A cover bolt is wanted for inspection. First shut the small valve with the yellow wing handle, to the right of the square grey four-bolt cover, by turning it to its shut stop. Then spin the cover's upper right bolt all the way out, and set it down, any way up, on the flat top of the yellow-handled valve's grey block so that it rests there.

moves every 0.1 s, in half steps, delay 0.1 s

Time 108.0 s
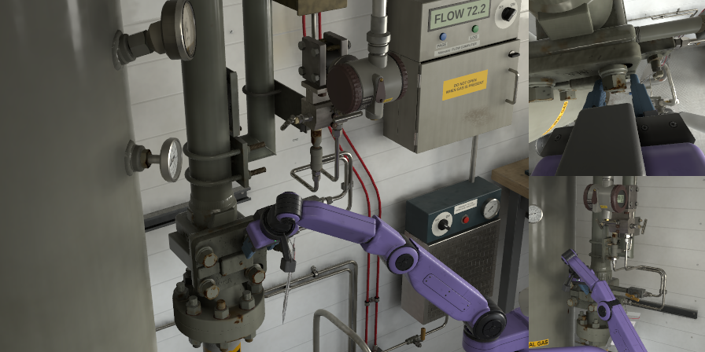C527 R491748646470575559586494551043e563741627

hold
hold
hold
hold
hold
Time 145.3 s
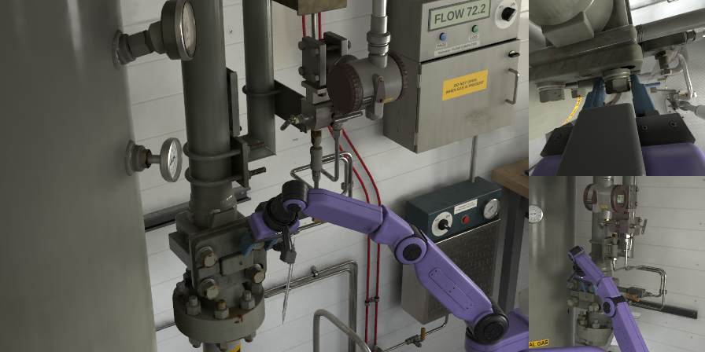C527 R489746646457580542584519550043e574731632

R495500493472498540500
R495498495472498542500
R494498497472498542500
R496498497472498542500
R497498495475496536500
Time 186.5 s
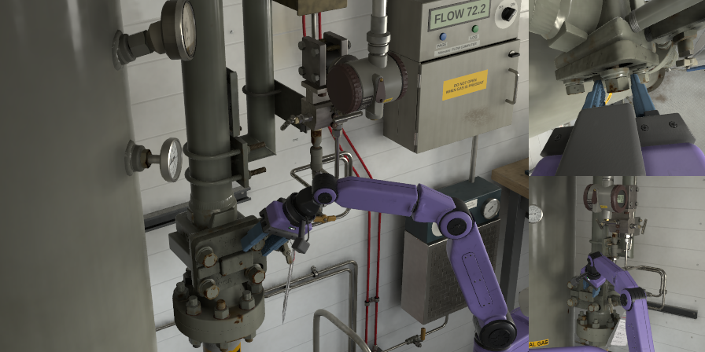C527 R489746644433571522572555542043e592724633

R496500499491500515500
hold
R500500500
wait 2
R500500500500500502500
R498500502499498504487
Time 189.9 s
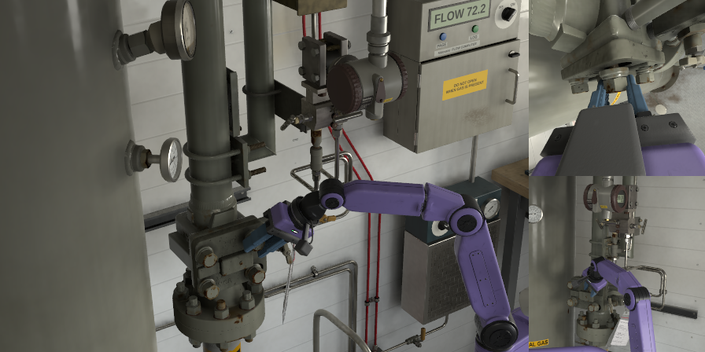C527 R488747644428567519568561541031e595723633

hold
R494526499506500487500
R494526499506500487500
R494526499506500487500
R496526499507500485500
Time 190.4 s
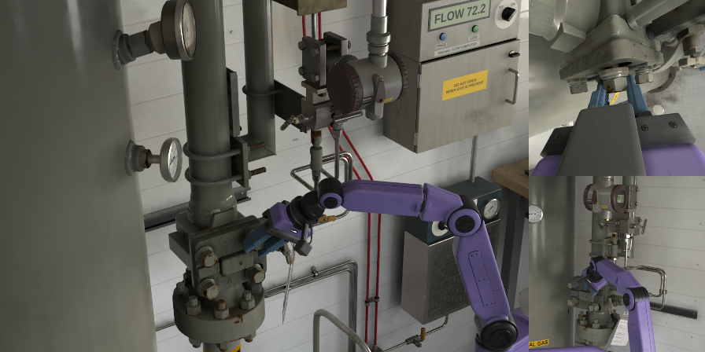C527 R488747644430568520569559541031e594723633

R496526499507500485500
R496526499507500485500
R496526499507500485500
R496526499507500483500
R496526499507500483500
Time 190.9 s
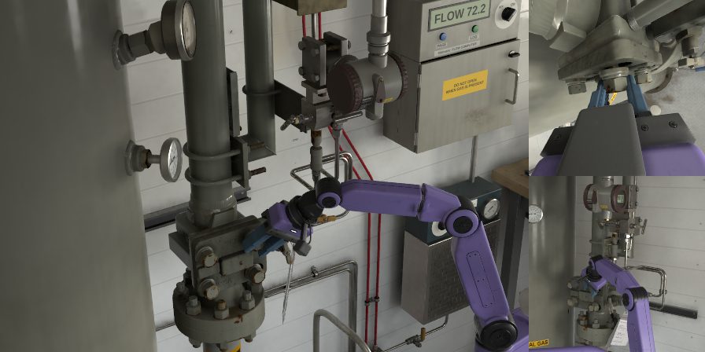C527 R488747644431569522571557542031e593723633

hold
R496526499507500483500
R498526500507500483500
R498526500507500483500
R498526500507500483500
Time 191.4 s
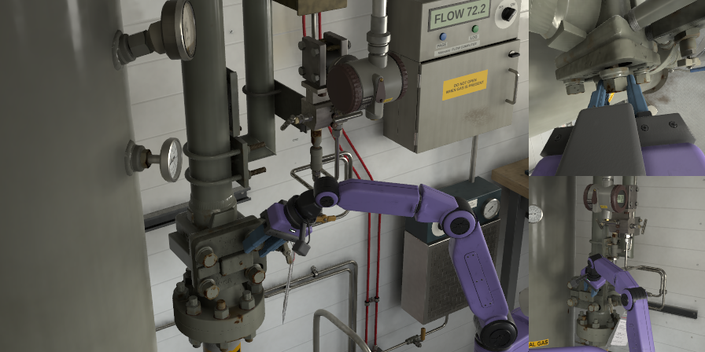C527 R489747644434571523573553544031e591724632

R498526500507500483500
R498526500507500483500
hold
R498526500507500483500
hold
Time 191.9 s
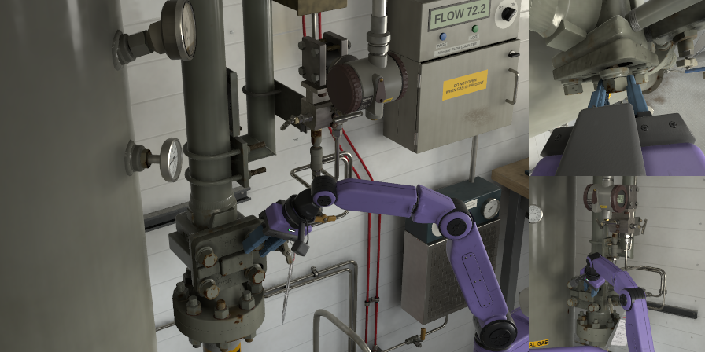C527 R489747644437573525575549545031e589725632

R498526500505500485500
R500526500505500485500
R500526500505500485500
R500526502505500485500
R500524502505500485500
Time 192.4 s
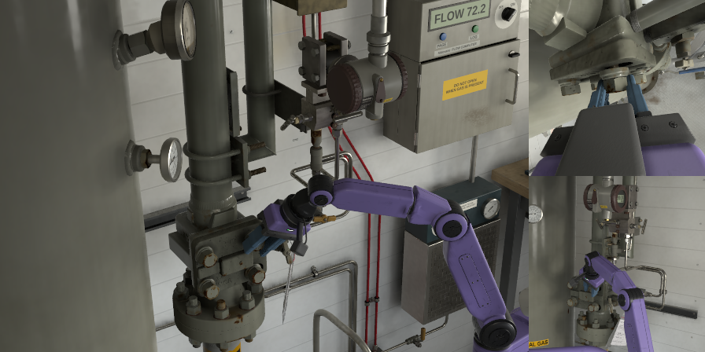C527 R489747644440575527577545546031e587726632

R500522502505500485500
R502520502507500485500
R502518502507500483500
R501514504508500481500
R501512504508500479500
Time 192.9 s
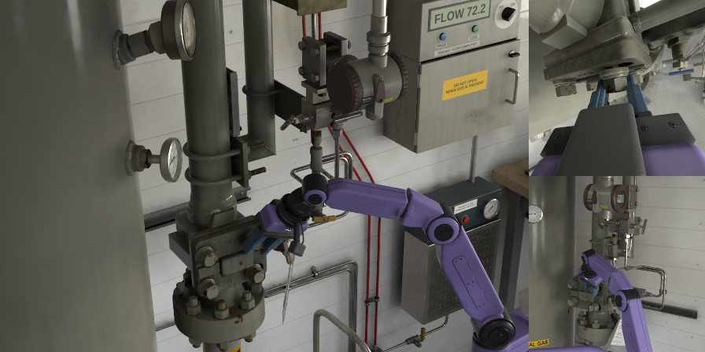C527 R489747645446578530580537548031e583727632

R503510505509500481500
R503510505509500483500
R503510505511502484500
R503512507513502484500
R503512507515502486500
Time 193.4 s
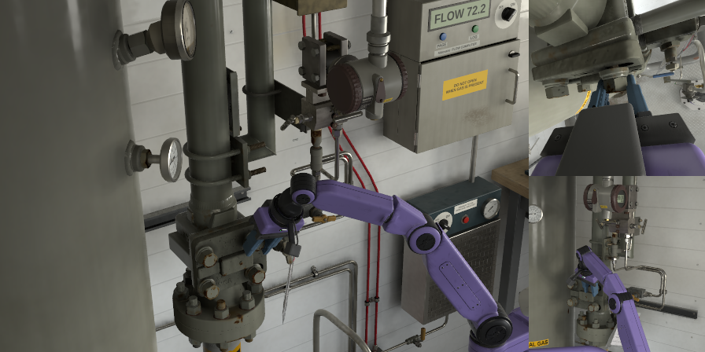C527 R490748645458582538584520550031e572733631

R503512507514504488500
R503512507514504490500
hold
hold
R501504504505502497500
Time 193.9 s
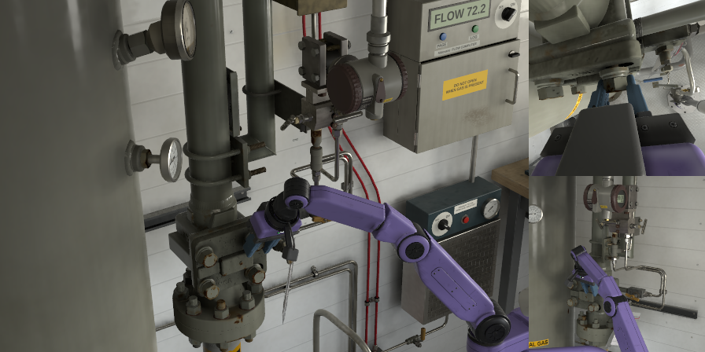C527 R490748645462582543585512551031e569736630

R502500502505502497512
R500498502
hold
hold
R500500498498500502500
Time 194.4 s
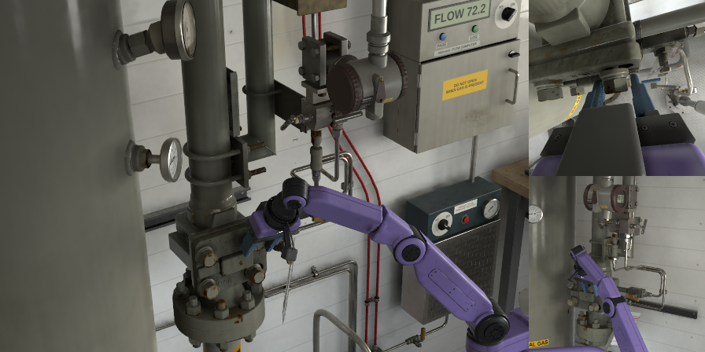C527 R490747646464582545586510551043e567737630

R498498498485498516500
R497494495472498530500
R497494493469498537500
R496496497472498542500
R496496497474500542500
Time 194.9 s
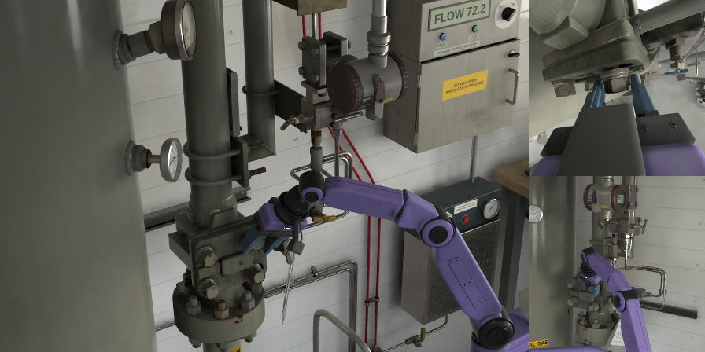C527 R489746645445578529579539547043e581728632

R495496495474500542500
R494496497474500542500
R496496497474500542500
R496496497476498542500
R496496497476498540500
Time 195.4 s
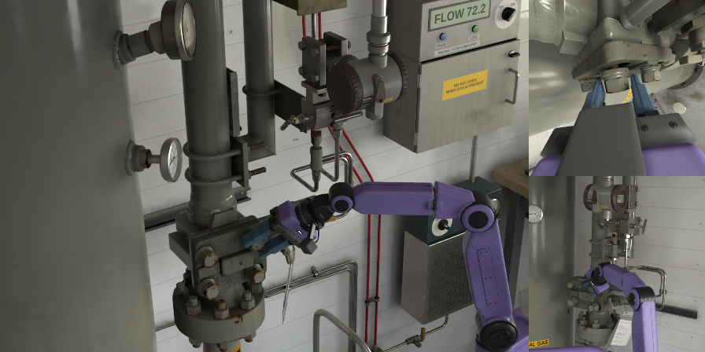C527 R488745644415551510551580531043e604721633

R496496499479500535500
R496496499485500528500
R498498500491500515500
hold
R498500500500500500500
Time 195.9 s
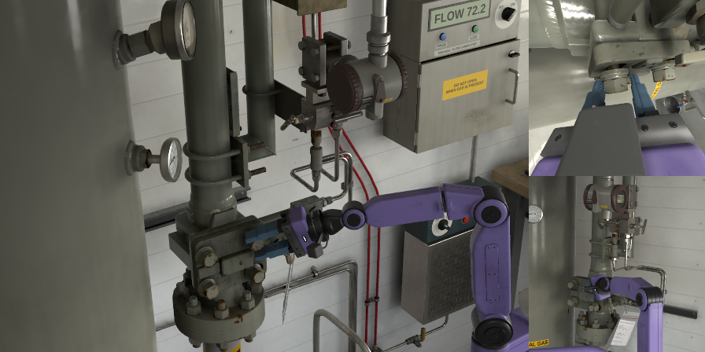C527 R488745644406533505534592520043e608720636

hold
R500500500500500500487
hold
hold
hold
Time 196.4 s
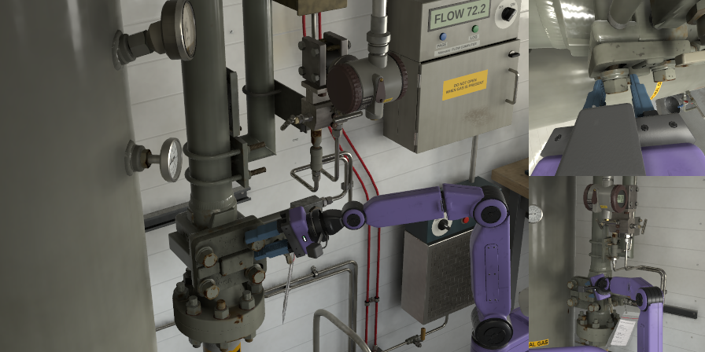C527 R487745643406533505534592520032e608720635

R500500502
R494502499500500502500
R489504496499500504490
R487506496500500502490
R487510496500500502490
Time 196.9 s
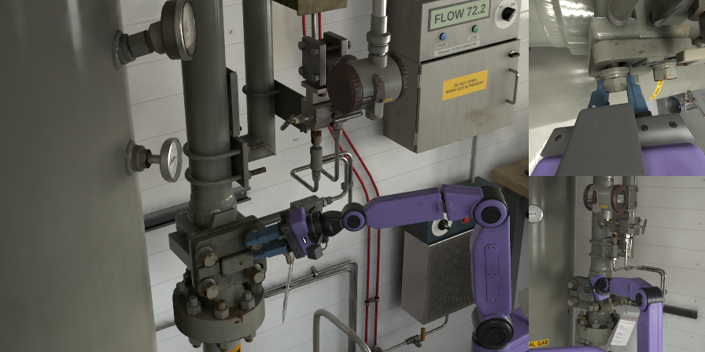C527 R487745643406533505533592520031e608720635

R485510495500500502490
R485512495500500500500
R485512495502500498500
R483514495503500494500
R483516495503498492500
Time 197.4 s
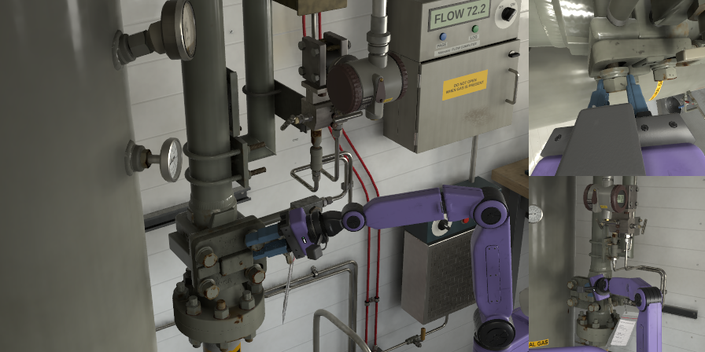C527 R487745643406533506534592520031e608720634

R483516493503498492500
R483518493503498492500
R483518493506498491500
R483520493506498489500
R483520493506498489500
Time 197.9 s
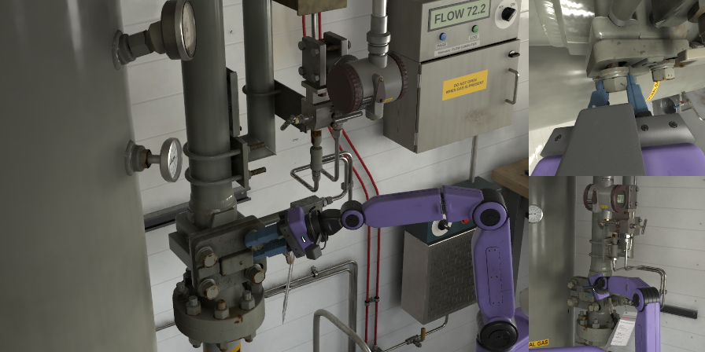C527 R487745643407536507537590522031e607720633

R483520493506498489500
R483520493504498489500
R483520493504498487500e476502508
R483520493504498487500
R483520493504498487500
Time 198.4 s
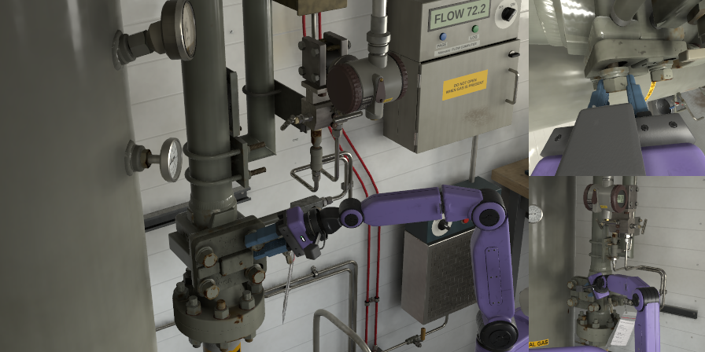C527 R487745643408539508540588524031e607720633

R485522493504498487500
R485522493504498487500
R485522493506498487500
R485522493507498485500
hold
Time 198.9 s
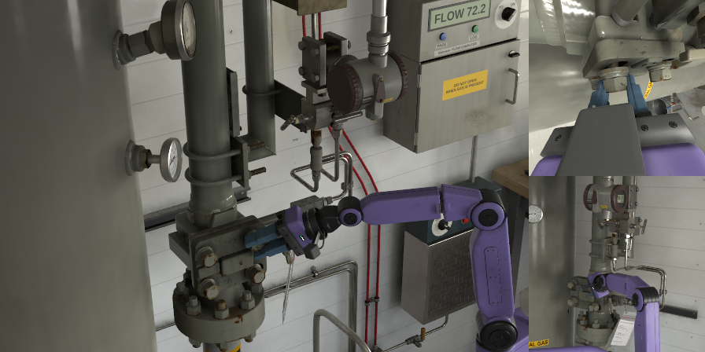C527 R487745643410542509543587526031e606720633

R485522493507498485500
R485522493507498485500
R487522494507498485500
R487522494507498483500
R487522494507498483500
